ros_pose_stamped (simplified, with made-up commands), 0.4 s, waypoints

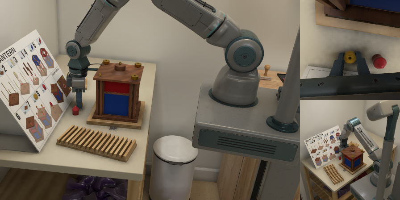R 625 -39 14, 0 -1 -100, -37 93 -1, 25. Base. Camera 171 1045 619, 14 -89 -44, -98 -20 8
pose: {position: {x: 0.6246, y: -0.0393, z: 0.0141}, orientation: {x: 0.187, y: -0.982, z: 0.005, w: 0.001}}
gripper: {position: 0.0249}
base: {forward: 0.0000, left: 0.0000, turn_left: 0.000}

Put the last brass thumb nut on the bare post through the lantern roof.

pose: {position: {x: 0.6248, y: -0.0393, z: 0.0436}, orientation: {x: 0.187, y: -0.982, z: 0.005, w: 0.001}}
gripper: {position: 0.0149}
base: {forward: 0.0001, left: 0.0000, turn_left: 0.000}
